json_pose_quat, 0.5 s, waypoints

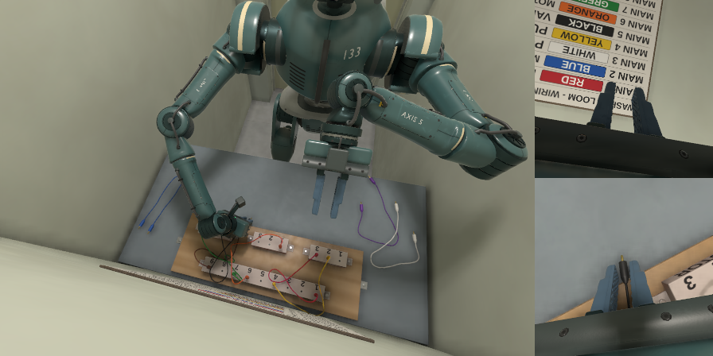R 460 -168 26, -39 26 -89, 26 95 16, 16. L 511 58 450, 82 0 -57, 0 100 1, 22. Base. Camera 676 18 906, -41 -16 -90, -24 97 -6
{"right": {"position": [0.460, -0.168, 0.026], "rotation": [0.214, -0.113, -0.964, -0.108], "gripper": 0.016}, "left": {"position": [0.511, 0.058, 0.450], "rotation": [0.466, 0.003, 0.885, 0.004], "gripper": 0.022}, "base": [0.000, 0.000, 0.000]}

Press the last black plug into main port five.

{"right": {"position": [0.460, -0.167, 0.024], "gripper": 0.000}}
